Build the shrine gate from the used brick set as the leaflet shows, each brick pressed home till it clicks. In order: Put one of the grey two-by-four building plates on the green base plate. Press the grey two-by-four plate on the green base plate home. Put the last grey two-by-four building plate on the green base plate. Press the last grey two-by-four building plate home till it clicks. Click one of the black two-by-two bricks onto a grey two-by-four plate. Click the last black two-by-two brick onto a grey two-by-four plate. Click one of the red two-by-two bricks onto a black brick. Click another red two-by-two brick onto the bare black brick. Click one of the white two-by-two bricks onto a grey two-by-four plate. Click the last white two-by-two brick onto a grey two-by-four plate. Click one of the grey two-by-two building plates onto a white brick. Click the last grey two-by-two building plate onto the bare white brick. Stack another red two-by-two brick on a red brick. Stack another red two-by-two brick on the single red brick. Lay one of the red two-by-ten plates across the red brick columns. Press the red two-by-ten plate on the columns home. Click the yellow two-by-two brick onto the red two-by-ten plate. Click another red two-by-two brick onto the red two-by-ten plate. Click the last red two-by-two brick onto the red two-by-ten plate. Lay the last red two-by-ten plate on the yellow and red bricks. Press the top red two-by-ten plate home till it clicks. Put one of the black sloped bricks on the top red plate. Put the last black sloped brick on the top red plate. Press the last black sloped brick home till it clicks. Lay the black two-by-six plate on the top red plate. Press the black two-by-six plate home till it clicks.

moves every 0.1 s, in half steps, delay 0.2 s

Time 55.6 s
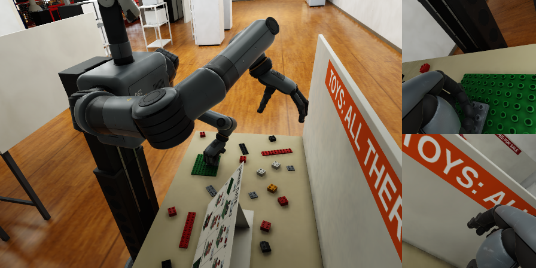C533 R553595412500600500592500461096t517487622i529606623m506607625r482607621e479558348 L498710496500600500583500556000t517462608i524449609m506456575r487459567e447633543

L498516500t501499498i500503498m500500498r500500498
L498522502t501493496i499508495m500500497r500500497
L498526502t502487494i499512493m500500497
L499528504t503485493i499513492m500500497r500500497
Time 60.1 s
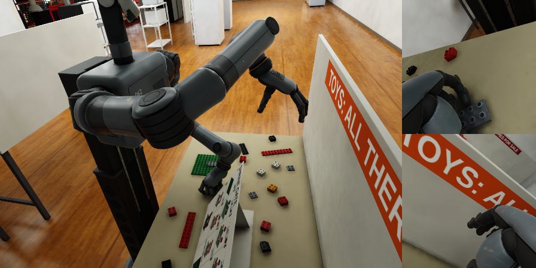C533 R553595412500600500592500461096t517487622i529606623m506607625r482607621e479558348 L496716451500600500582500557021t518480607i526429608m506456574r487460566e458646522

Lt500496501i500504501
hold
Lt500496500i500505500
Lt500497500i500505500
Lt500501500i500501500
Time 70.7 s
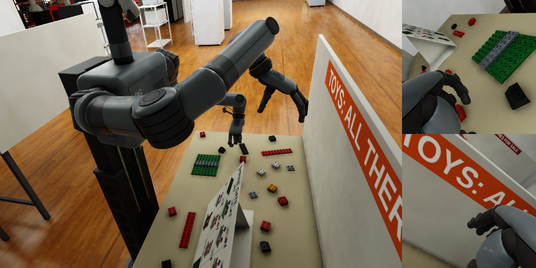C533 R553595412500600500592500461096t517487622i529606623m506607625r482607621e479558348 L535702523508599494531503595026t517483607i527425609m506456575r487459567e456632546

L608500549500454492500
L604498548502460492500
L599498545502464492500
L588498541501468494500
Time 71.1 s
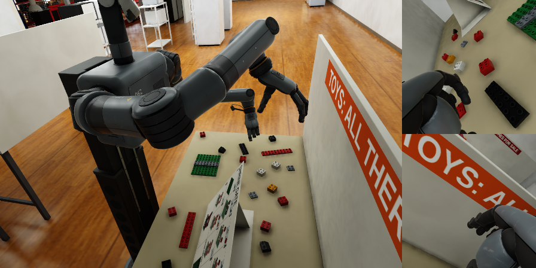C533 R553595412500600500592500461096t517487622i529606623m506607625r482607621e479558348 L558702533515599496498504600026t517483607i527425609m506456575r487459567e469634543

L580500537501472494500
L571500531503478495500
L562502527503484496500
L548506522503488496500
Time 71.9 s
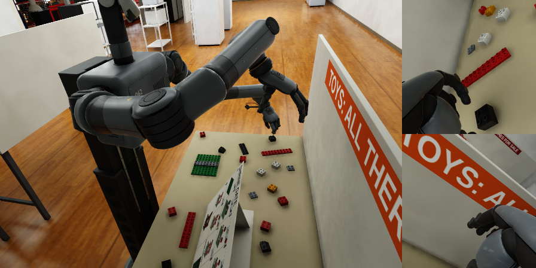C533 R553595412500600500592500461096t517487622i529606623m506607625r482607621e479558348 L587703547521598502467505594026t517483607i527425609m506456575r487459567e495628537

hold
hold
hold
hold
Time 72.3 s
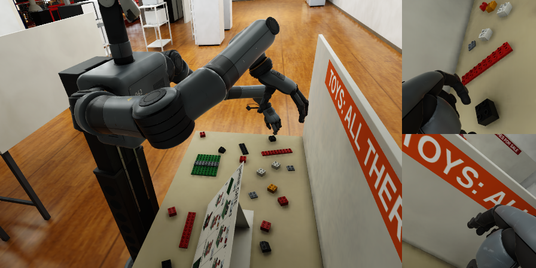C533 R553595412500600500592500461096t517487622i529606623m506607625r482607621e479558348 L588705547521598502467505594026t517483607i527425609m506456575r487459567e500627535

L500508490
L500514480500498500500
L499522475
L498528479502498500500
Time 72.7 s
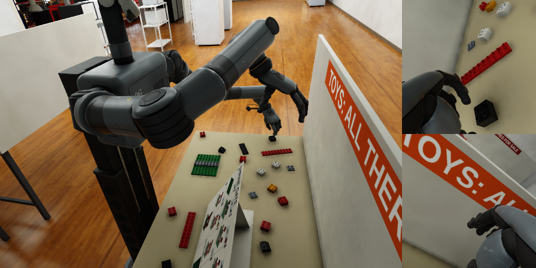C533 R553595412500600500592500461096t517487622i529606623m506607625r482607621e479558348 L588706546521598502467505594026t517483607i527425609m506456575r487459567e499627535

L500528488
L501526496500498500500t500497500i500503500
L500522498t500495500i499505500
L500516498
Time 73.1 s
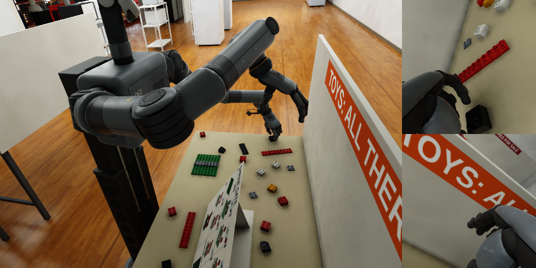C533 R553595412500600500592500461096t517487622i529606623m506607625r482607621e479558348 L588711542520598503466504594026t517483607i527425609m506456575r487459567e500629533

L500508500t500497500i499505500
Lt500498500i499505500
Li499505500
Lt500502500i500501500
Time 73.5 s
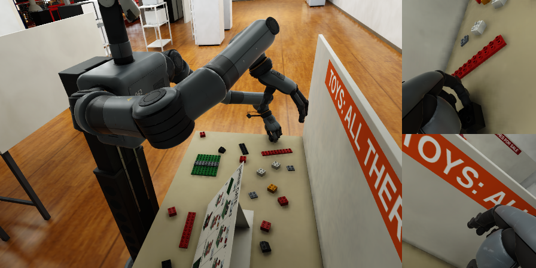C533 R553595412500600500592500461096t517487622i529606623m506607625r482607621e479558348 L588714542520598503465504594018t517478608i526431609m506456575r487459567e503628531

Lt501496499i500505498m500500499r500500498
Lt501489497i499510495m500500497r500500497
L498498500t502484495i499513493
L492486500m500500497r500500497
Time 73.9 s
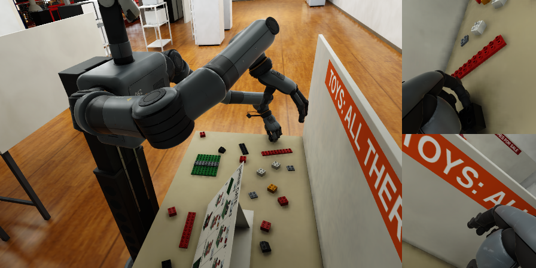C533 R553595412500600500592500461096t517487622i529606623m506607625r482607621e479558348 L588714542520598503465504594016t517477607i526434609m506456574r487459566e503628531

L484472501t502484495i499516493m500500497r500500497
L469456502500494500500m500500497r500500497
L455448499500488500500m500500497r500500497
L445444478500480500500i499516491m500500497r500500497
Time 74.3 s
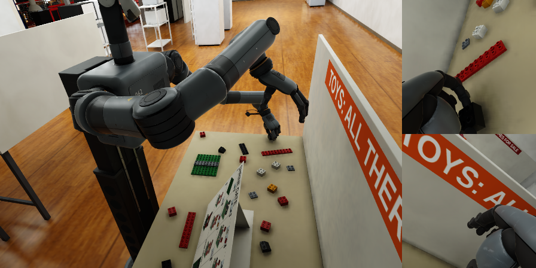C533 R553595412500600500592500461096t517487622i529606623m506607625r482607621e479558348 L586710542520598503465504593014t517476608i526434609m506456570r487459562e498630533

L443446451500474500500e384536500
L454458425498468500500m500500497r500499498
L468474410498466500500
L476486401500464500500
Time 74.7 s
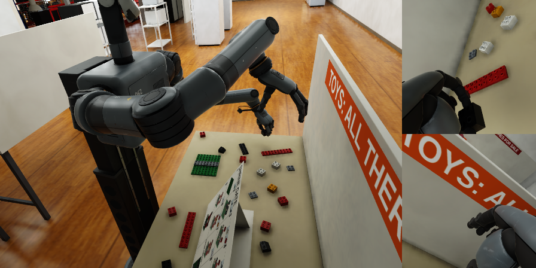C533 R553595412500600500592500461096t517487622i529606623m506607625r482607621e479558348 L575699536520598507450503587014t516475608i526434609m506456567r487459559e474637537

L480490400500462500500i499516492m500499498r500499498
L482488402498460500500e456534415
L482488402498460502500e464528419
L483490405500460500500e469516442
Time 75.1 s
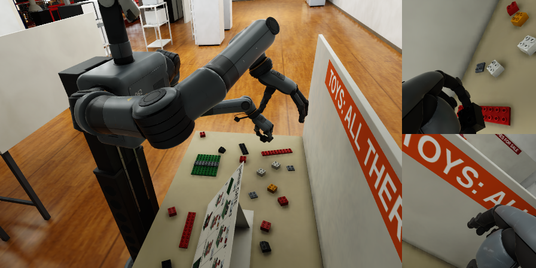C533 R553595412500600500592500461096t517487622i529606623m506607625r482607621e479558348 L570696516517598512428504570014t516475608i526434609m506456564r487458557e459644527

L483490407502462500500e476508460
L481490406500462500500e483506464
L481490404500462500500e491506465
L482490402500462500500e503506468
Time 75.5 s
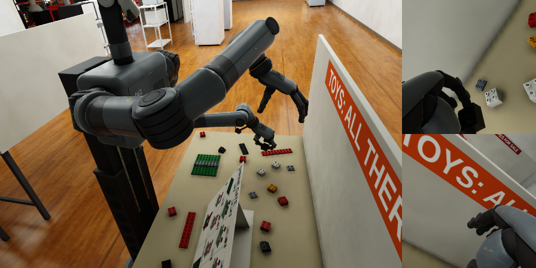C533 R553595412500600500592500461096t517487622i529606623m506607625r482607621e479558348 L566693495513598516412504547014t516475608i526434609m506455563r486458556e452648513

L482488402500462500500t505484494e514506474
L475490403500464500500e522504482
L467494411500468500500e524502493
L445502448500472502500e506498520
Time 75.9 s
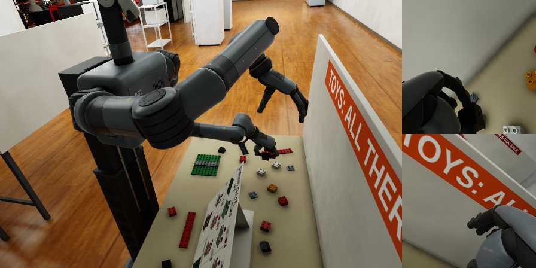C533 R553595412500600500592500461096t517487622i529606623m506607625r482607621e479558348 L561691474508598519402504520014t516475608i526434609m506455563r486458556e452649507

L422510490500476502500e485490552
L412518529500484500500e460480573
L418522552e438472571
L422524561e426464560
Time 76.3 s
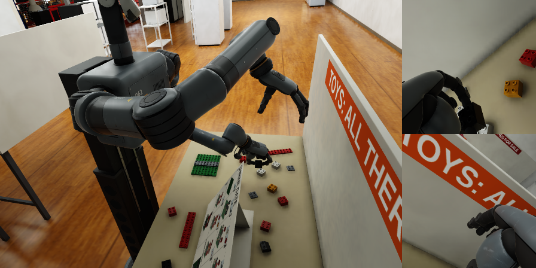C533 R553595411500600500592500461096t517487622i529606623m506607625r482607621e479558348 L548691465504598521400504501014t517476608i526434609m506455563r486458556e453649511

L421524563500500502500e421458555
L422522561e422452551
L422522561e427446548
L422522561e429438545
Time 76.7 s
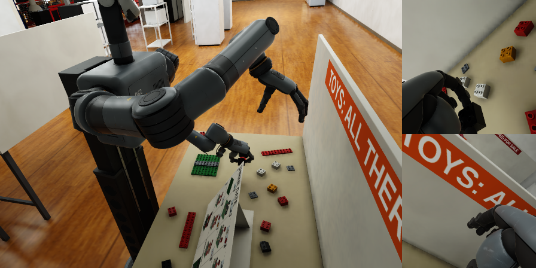C533 R553595412500600500592500461096t517487622i529606623m506607625r482607621e479558348 L531696478504598521400504500014t517476608i526434609m506455563r486458556e438641525

L421522563e432434541
L423522564e438432534
L424522562e443430529
L424522560e448432522
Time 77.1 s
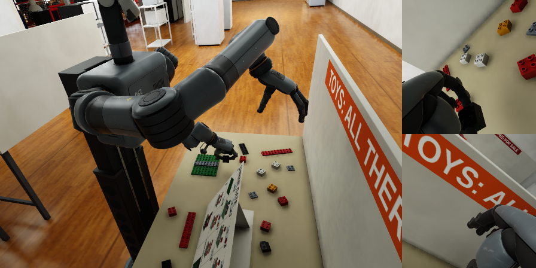C533 R553595412500600500592500461096t517487622i529606623m506607625r482607621e479558348 L514701491504598521400504500014t517476608i526434609m506455563r486458556e423628534

L427520558e454434517
L434518554e461442510
L441516547e468450506
L451516539e480462506
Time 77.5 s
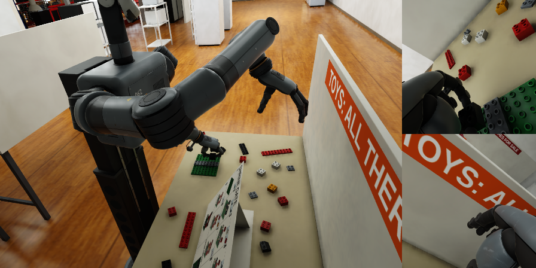C533 R553595412500600500592500461096t517487622i529606623m506607625r482607621e479558348 L498705504504598521400504500014t517476608i526434609m506455563r486458556e412614539

L461512533e506466530
L471510523e524472544
L478508518e530480541
L488504510e519488524
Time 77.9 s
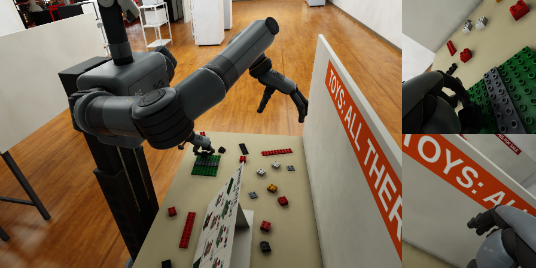C533 R553595412500600500592500461096t517487622i529606623m506607625r482607621e479558348 L488708512504598521400504500014t517476608i526434609m506455563r486458556e408605543

Le508496510
hold
hold
L500500500494504501500e510492512
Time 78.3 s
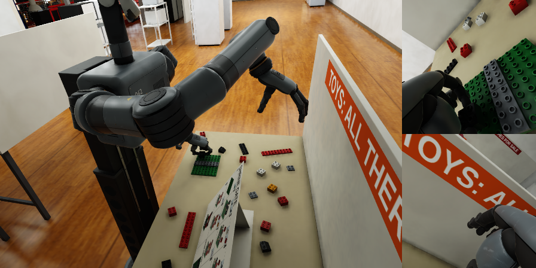C533 R553595412500600500592500461096t517487622i529606623m506607625r482607621e479558348 L486709514504598521400504500014t517476608i526434609m506455563r486458556e412602548

L500502500488508500500e523484527
L500504500484512501500
L500504500484512501500e527482528
hold
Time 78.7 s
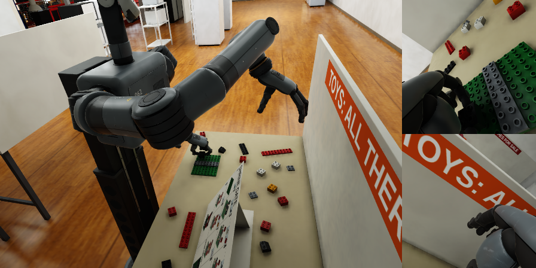C533 R553595412500600500592500461096t517487622i529606623m506607625r482607621e479558348 L486709513505599515400504504014t517476608i526434609m506455563r486458556e414600551

hold
hold
hold
L500504500496500501500
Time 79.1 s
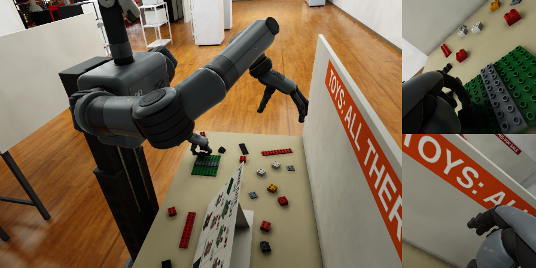C533 R553595412500600500592500461096t517487622i529606623m506607625r482607621e479558348 L486710513505599509400504508014t517476608i526434609m506455563r486458556e418598555

L500510500492500500500
L500512500
L500512500
L500512500
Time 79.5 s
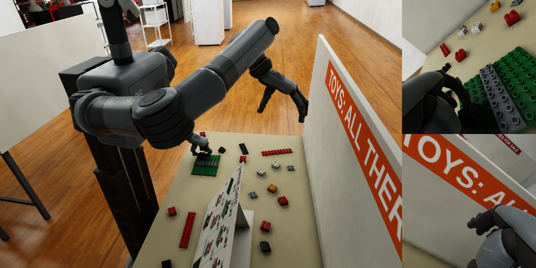C533 R553595412500600500592500461096t517487622i529606623m506607625r482607621e479558348 L486711513504600506400504508014t517476608i526434609m506455563r486458556e418598555

L498514502
L498518502
L498520502
L498518502
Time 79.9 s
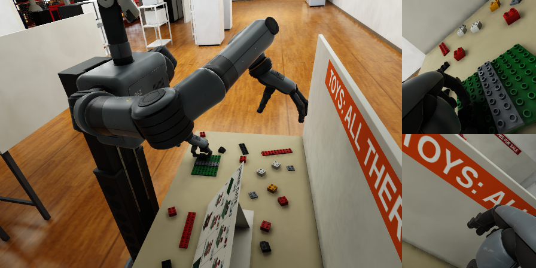C533 R553595412500600500592500461096t517487622i529606623m506607625r482607621e479558348 L486713513505600505400504508014t517476608i526434609m506455563r486458556e418599554

Lt502485494
hold
hold
L500508502
L500502500e512498509
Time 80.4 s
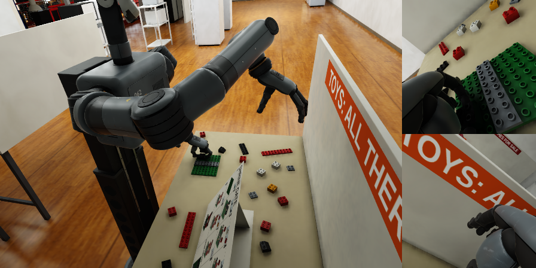C533 R553595411500600500592500461096t517487622i529606623m506607625r482607621e479558348 L486713513505600505400504508014t516475607i526433609m506455563r486458556e418600554

Le539494527
L500502500e565490542
L500502500e581492543
Le586492540
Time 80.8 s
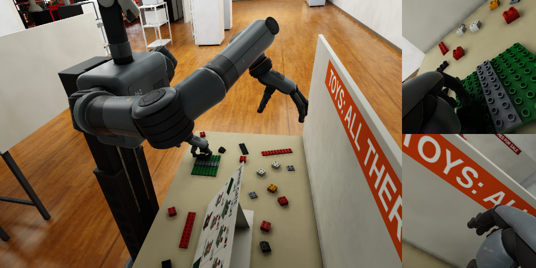C533 R553595412500600500592500461096t517487622i529606623m506607625r482607621e479558348 L486713513505600505400504508014t516475607i526433609m506455563r486458556e421599556

Le587494532
L498504500e585496526
Le582496519
Le579498512
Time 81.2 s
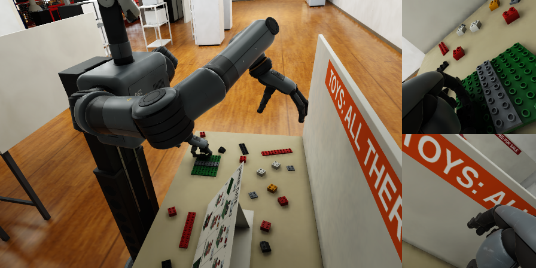C533 R553595412500600500592500461096t517487622i529606623m506607625r482607621e479558348 L486713513505600505400505508014t516475607i526433609m506455563r486458556e439598565

L498504502e576500508
Le571502503
Le567502500
Le564504495
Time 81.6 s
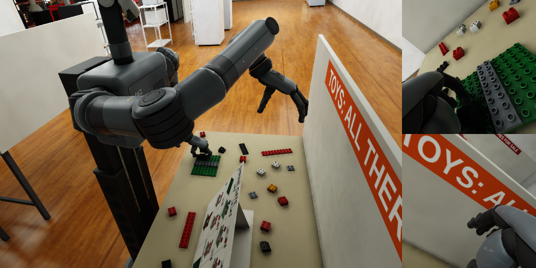C533 R553595412500600500592500461096t517487622i529606623m506607625r482607621e479558348 L486713513505600505400505508014t516475607i526433609m506455563r486458556e455597567

L498504502502500502500e558502494
Le555504491
Lt503486495i499516492e553506489
L499502504t501493498i499508497e543502491
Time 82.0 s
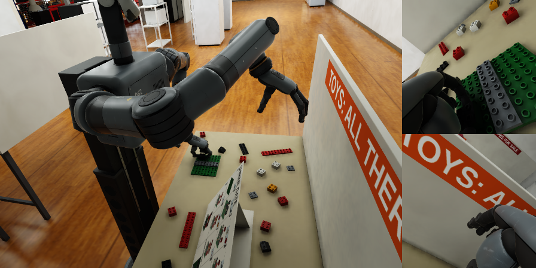C533 R553595412500600500592500461096t517487622i529606623m506607625r482607621e479558348 L486713512505600505400504508014t516475607i526433609m506455563r486458556e469597567

L499500504t500501500i500501500e519498496
Li500499500
L498498500t500502500i500498500
L498488500t500502500i500498500
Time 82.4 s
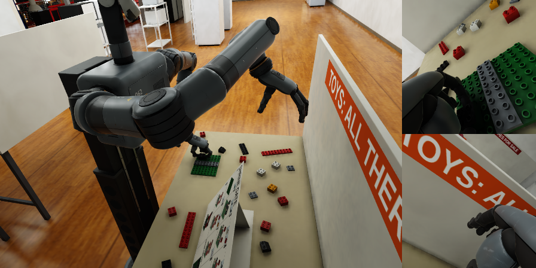C533 R553595412500600500592500461096t517487622i529606623m506607625r482607621e479558348 L486713513505600505400504508015t516476607i526433609m506455563r486458556e477597565

L498474498t500504500i500497500
L497462487500502500500t501507500i501492500m500501505r500501504
L492454472500506500500t501505500i500494500m500502507r500501505
L485460446500512500500m500501507r500500506
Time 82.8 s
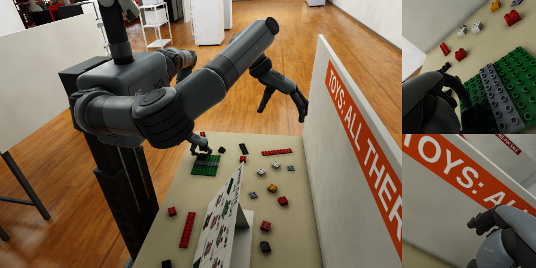C533 R553595412500600500592500461096t517487622i529606623m506607625r482607621e479558348 L486709513504600505400504508020t516479607i526429610m506455564r486458556e477595566

L480476420500514500500m500500506r500501506
L474492399498518502500t501500500m500499504r500501505
L471498386498522502500m500499503e488578477
L470498381500526502500r500500502e490584467
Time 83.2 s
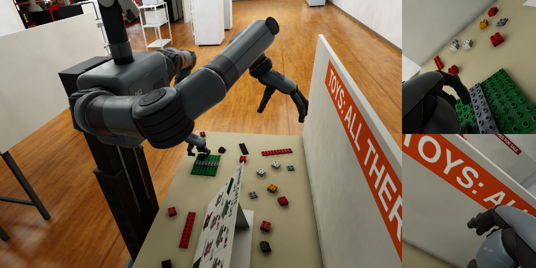C533 R553595412500600500592500461096t517487622i529606623m506607625r482607621e479558348 L482702499505600505401504516026t517483607i527424610m506457572r487459564e477595566

L470498377500528502500m500500501e488586461
L470500379498528502500e487584454
L468500379498530502500e493582445
L468500379498532502500e497578438
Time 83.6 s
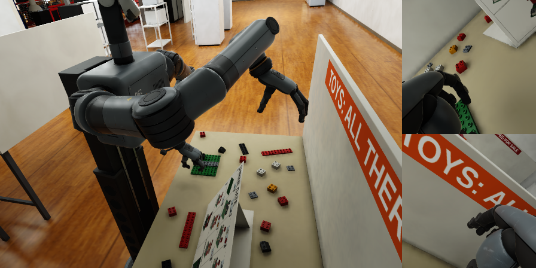C533 R553595412500600500592500461096t517487622i529606623m506607625r482607621e479558348 L476702473504600503406503535026t517483607i527424610m506456575r487459567e474613559

L470500379497532504500e500574431
L470498379499532504500e503568425
L470498379500532502500e505562417
L470500379498532502500e506556411
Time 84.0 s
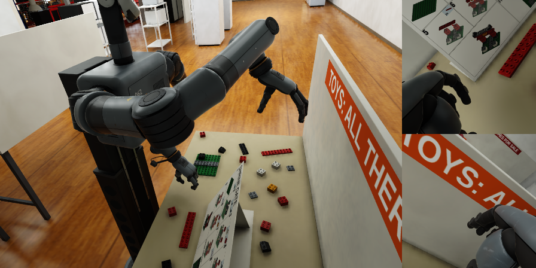C533 R553595412500600500592500461096t517487622i529606623m506607625r482607621e479558348 L469702447504600502417502555026t517483607i527424610m506456575r487459567e473630546

L470500381497532504500e507550409
L470498381499530504500e508542404
L470498379499530504500e507534397
L470498381499528504500e505526397
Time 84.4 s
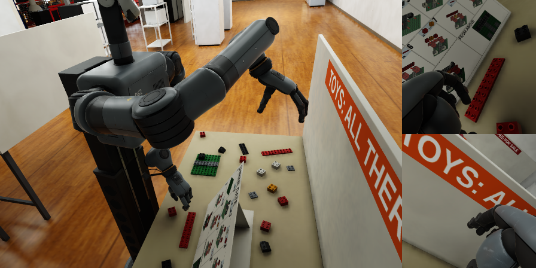C533 R553595412500600500592500461096t517487622i529606623m506607625r482607621e479558348 L463702421503600501432501573026t517483607i527424610m506456575r487459567e473643527

L470500388498526502500e502518400
L473500396498522502500e512510402
L477500405500518502500e511502408
L480500418500514502500e502498421
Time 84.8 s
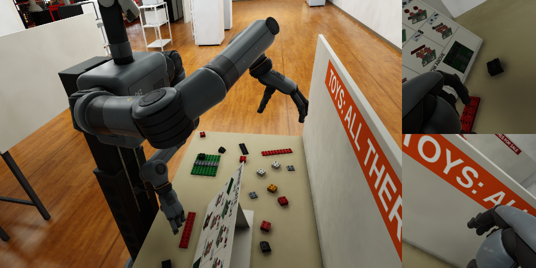C533 R553595412500600500592500461096t517487622i529606623m506607625r482607621e479558348 L456702396502600500448501585026t517483607i527424610m506456575r487459567e474649505

L483500427498512502500
L486504440498510502500
L488506450500508502500e502490451
L491512465e512488460
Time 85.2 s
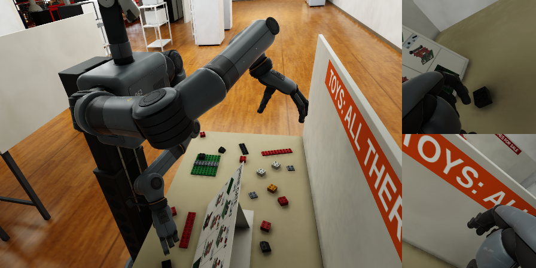C533 R553595412500600500592500461096t517487622i529606623m506607625r482607621e479558348 L452702379501600500457500590026t517483607i527424610m506456575r487459567e475649487

L496516481e514490472
L498514491e509496488
hold
hold
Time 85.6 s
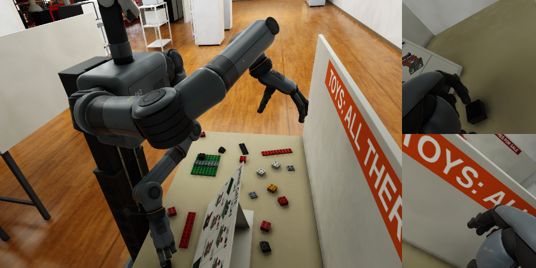C533 R553595412500600500592500461096t517487622i529606623m506607625r482607621e479558348 L450705372500600500460500592026t517483607i527424610m506456575r487459567e476647478

hold
Le513494495
Le534488485
Le546482477
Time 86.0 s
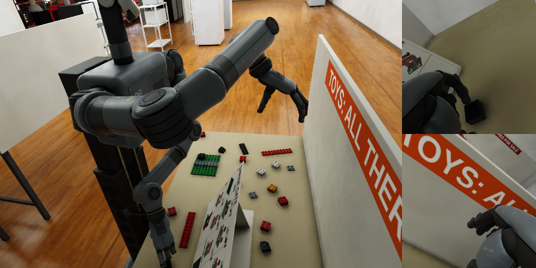C533 R553595412500600500592500461096t517487622i529606623m506607625r482607621e479558348 L450705372500600500460500592026t517483607i527424610m506456575r487459567e477647477

Le548478473
L502502498e540476474
L506504489e514488481
L510506480
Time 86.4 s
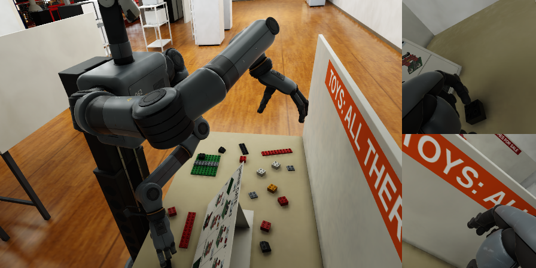C533 R553595412500600500592500461096t517487622i529606623m506607625r482607621e479558348 L450705372500600500460500592026t517483607i527424610m506456575r487459567e485643473

L514512474500498500500
L514520474e497490473
L510526482e508484471
L506528491t500497500i500503499e511484476
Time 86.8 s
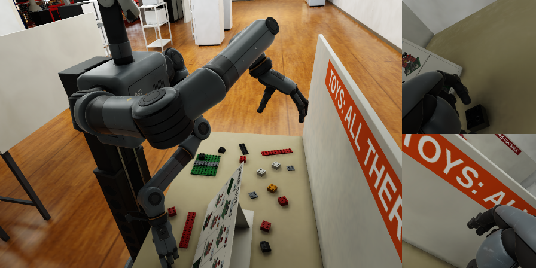C533 R553595412500600500592500461096t517487622i529606623m506607625r482607621e479558348 L453708368500600500459500591026t517483607i527424610m506456575r487459567e486641469

L502524498t500495500i500506499e510488482
L500518500e507492487
Lt500497500i500505500e503496495
Lt500498500i500505500
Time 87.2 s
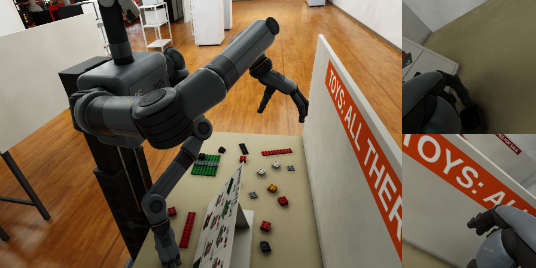C533 R553595412500600500592500461096t517487622i529606623m506607625r482607621e479558348 L454713366500600500459500591021t517480608i526428609m506456575r487459567e488638464

Lt500498500i500505500
Lt500499500i500502500
Lt500496499i500504498m500500499r500500499
Lt501490497i499510495m500500497r500500497
L500498502t502485495i499514493
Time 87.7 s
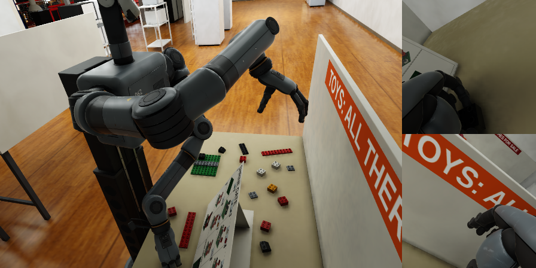C533 R553595412500600500592500461096t517487622i529606623m506607625r482607621e479558348 L454713366500600500459500591017t517478608i526433609m506456575r487459567e488638463

L500486502m500500497r500500497e498506510
L502470502t502484495i499516493m500500497r500500497e494512519
L503458515500496500500m500500497r500500497e490520537
L507454534500492500500m500500497r500500497e498522549
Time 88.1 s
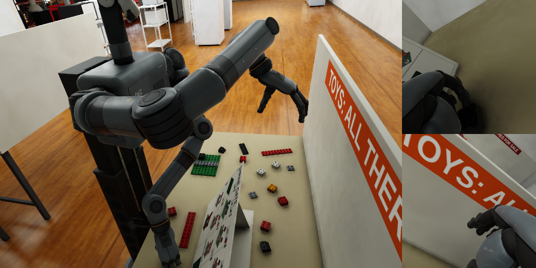C533 R553595412500600500592500461096t517487622i529606623m506607625r482607621e479558348 L454712366500600500459500591015t517476607i526433609m506456572r487459564e488638464

L514466562500486500500m500500497r500500497e511520564
L519484586500482500500e521516576
L523496607500476500500m500500497r500499498e520514590
L525502616500472500500e515510597
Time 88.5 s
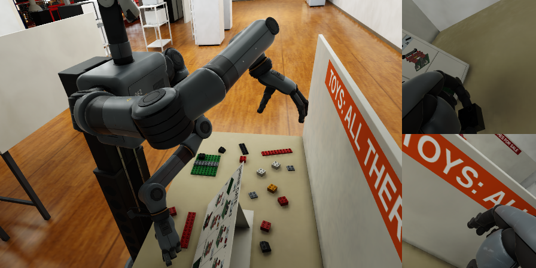C533 R553595412500600500592500461096t517487622i529606623m506607625r482607621e479558348 L455704373500600500454500589014t517476608i526434609m506456568r487459560e488642474

L524504619502470500500e508506600
L524504621502468500500i499516491m500499498r500499499e504500601
L526504622502466500500e497494602
L526504622500464500500e493488601
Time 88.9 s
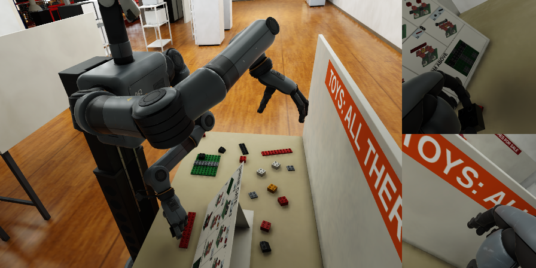C533 R553595412500600500592500461096t517487622i529606623m506607625r482607621e479558348 L461703397499600499438500578014t517475608i526434609m506456565r487458558e492644494

L526504622500462500500e492480598
L526504622500462500500e490474596
L524504621502464502500e489466594
L524504621502464502500e489460592
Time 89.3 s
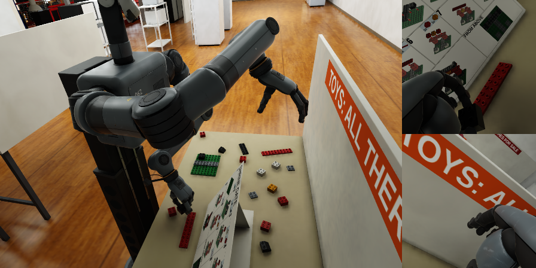C533 R553595412500600500592500461096t517487622i529606623m506607625r482607621e479558348 L466704422499600498420500560015t517475608i526434609m506455563r486457557e491642516

L524504619500464500500e490452586
L524504619500464498500e489444582
L523504613500468500500e493440574
L523502605500472500500e495440564
